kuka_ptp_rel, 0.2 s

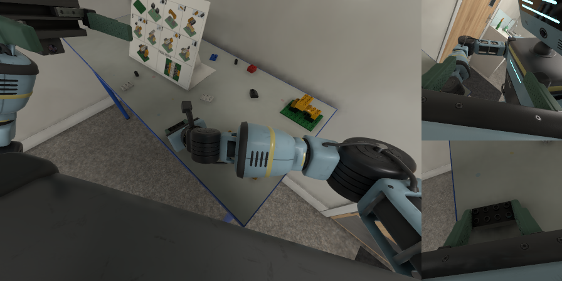R joints 102 1 -97 94 -161 49 65, 495 214 22, 51 65 -56, 79 -62 0, 62. L joints 68 52 2 118 -36 78 -19, 377 223 361, -16 -98 -7, -94 13 33, 110. Torso joints 317. Base. Camera 209 18 453, 52 14 -84, 26 -97 0

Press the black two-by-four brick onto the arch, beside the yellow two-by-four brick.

R: GRIP(52.2)
